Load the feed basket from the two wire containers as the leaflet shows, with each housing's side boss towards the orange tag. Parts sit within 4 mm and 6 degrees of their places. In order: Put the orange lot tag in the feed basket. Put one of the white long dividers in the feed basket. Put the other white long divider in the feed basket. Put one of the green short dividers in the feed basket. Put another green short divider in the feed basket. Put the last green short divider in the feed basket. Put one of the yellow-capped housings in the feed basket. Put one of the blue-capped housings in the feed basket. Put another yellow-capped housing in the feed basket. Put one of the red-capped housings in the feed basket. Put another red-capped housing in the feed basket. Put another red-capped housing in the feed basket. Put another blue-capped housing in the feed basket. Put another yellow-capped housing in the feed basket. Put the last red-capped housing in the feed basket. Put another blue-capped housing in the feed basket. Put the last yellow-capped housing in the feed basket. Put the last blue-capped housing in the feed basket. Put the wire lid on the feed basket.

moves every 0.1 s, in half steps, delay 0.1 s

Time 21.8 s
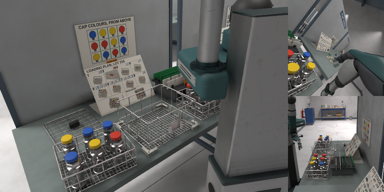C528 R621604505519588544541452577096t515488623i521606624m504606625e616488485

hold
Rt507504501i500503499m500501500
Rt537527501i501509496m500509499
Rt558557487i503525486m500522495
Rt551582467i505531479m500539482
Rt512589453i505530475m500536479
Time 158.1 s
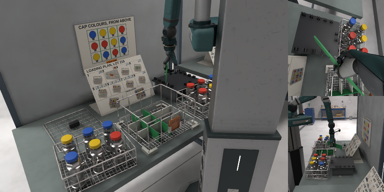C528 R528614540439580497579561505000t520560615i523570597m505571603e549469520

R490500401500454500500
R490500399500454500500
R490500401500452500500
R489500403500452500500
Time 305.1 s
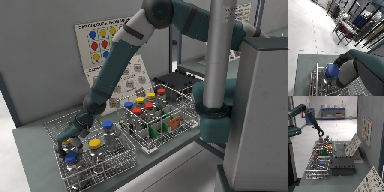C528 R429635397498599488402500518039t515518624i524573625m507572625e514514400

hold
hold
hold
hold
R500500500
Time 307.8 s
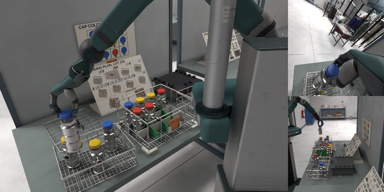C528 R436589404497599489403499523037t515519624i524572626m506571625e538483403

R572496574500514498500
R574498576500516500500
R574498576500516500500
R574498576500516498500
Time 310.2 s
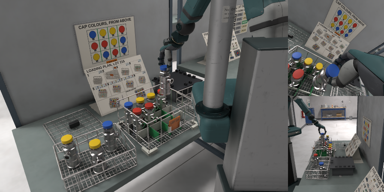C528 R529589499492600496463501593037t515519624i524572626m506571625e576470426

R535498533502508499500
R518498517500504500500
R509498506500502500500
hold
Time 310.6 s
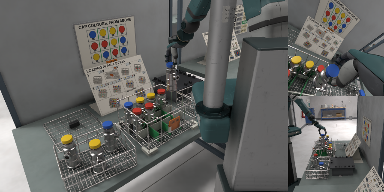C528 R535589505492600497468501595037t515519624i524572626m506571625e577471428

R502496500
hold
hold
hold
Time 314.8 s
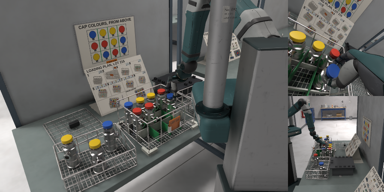C528 R535635505490599496472501596050t515514624i524579626m506578625e562498459

hold
hold
R500498500
R500494500
R500488500
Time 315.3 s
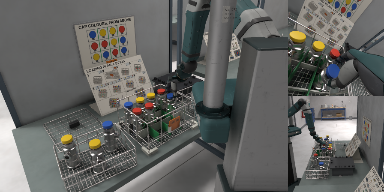C528 R535634505490599496472501596050t515514624i524580626m507579625e563497459

R502478500
R502472500
R500478500
R500488500
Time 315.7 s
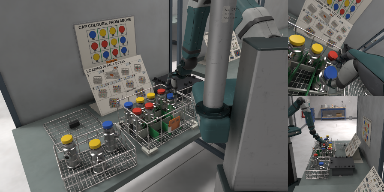C528 R535630505490599496472501596050t515514624i524580626m507579625e564494456

R500494500
R500498500
hold
hold
R500492500t500496500i500504500m500504500
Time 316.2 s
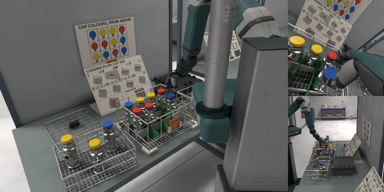C528 R535629505490599496472501596050t515514624i524580626m507579625e564493456

R500480500
R497464497
R489452493500498500500
R472456481500494502500
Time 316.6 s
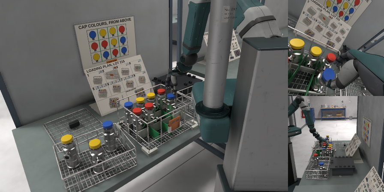C528 R535625505489599496472501596057t515511624i524583626m507583625e565490453

R452466468499490504500
R433480454499486504500
R421492443499484504500
R414498439499482506500
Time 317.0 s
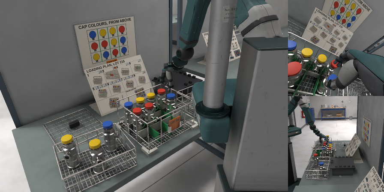C528 R523617497488599494463501593058t515511624i524584626m507583625e561484444

R410500438499482506500
R408500438499482506500
R411500437497482505500
R411500435497484505500
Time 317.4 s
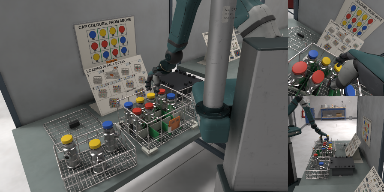C528 R504617484485598492451500587058t515511624i524584626m507583625e553485438

R411498437497484505500
R409498436497484505500
R409500436497484505500
R411500435497484505500
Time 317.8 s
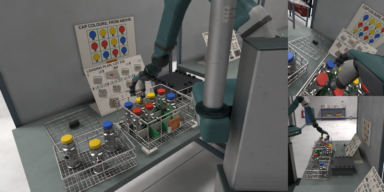C528 R485617471483598487440500580058t515511624i524584626m507583625e544487432

R413500435497486505500
R413498437496486507500
R413498437497488505500
R411498437497488505500
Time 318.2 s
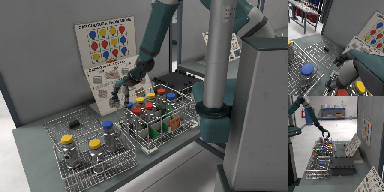C528 R468617460481597483433500574058t515511624i524584626m507583625e538490428

R413500435497488505500
R415500438495490505500
R413498437495490505500
R413498437495490505500
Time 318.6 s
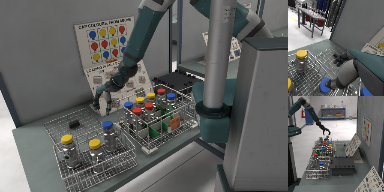C528 R447617445480595478426500567058t515511624i524584626m507583625e528497420

R415498438495492505500
R414500439495492505500
R418504440497492505500
R431516448497494503500
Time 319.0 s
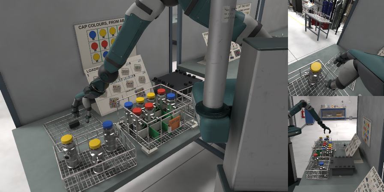C528 R430616433479594474422500563058t515510624i524584626m507583625e523502416

R444530459497496503500
R465542477
R484546488
R497534495500500502500
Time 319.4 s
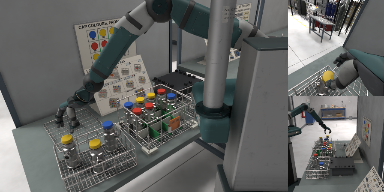C528 R417624424479593471420500560058t515510624i524584626m507583625e515515413

R500518500
hold
hold
hold
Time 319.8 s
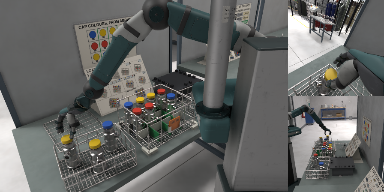C528 R417627424478593471420500560058t515510624i524584626m507583625e514517413

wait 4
R500504500t500506500i500495500m500495500
R500510500
R502518500m500495500
R502524500500500498500t500504500i500495500m500495500
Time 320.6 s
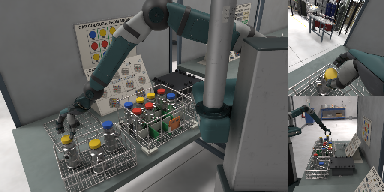C528 R417629424478593471420500560051t515514624i524580626m507580625e514517413

R502526500t500504500i500495500m500495500
R500524500i500494500m500495500
R500516500t500504500i500494500m500495500
R502508500t500500499i500498500m500501500
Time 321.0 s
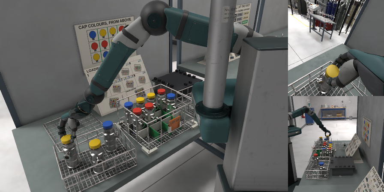C528 R417634424479593471420501560041t515518625i524574626m506574625e512522413

R502504500t500504499i499497499m500499500
Rt501509499i499496499m500498499
Rm500497499
Ri499495499m500497499
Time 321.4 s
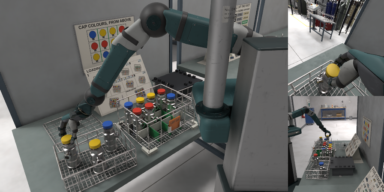C528 R417635424479593471420500560039t515519624i524574626m506573625e512522413

hold
Rt500507499
R500500500504496499500i500494499
R498498500507490496500
R496498499512484493500
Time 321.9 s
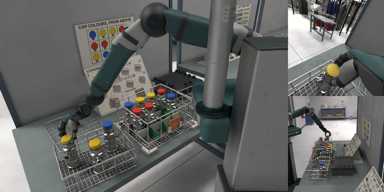C528 R417635424481594473418500557039t515519624i524574625m506573625e512522413

R497498497517478490500
R497498497519472490500
R497498497521470491500
R497498495521470491500
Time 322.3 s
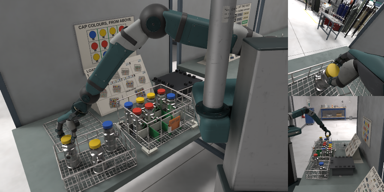C528 R417635424493598484408500540039t515519624i524574625m506573625e511523412

R497500495520470493500
R500500494520470495500
R500500494520470495500
R500500494519470497500
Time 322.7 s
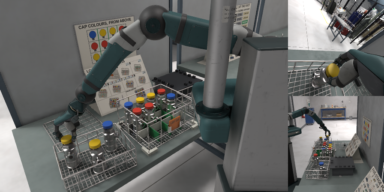C528 R416635423500600499402500518039t515519624i524574625m506572625e511524411

R500500494521470499500
R501500496521470499500
R501500496521470499500
R501502494522470501500
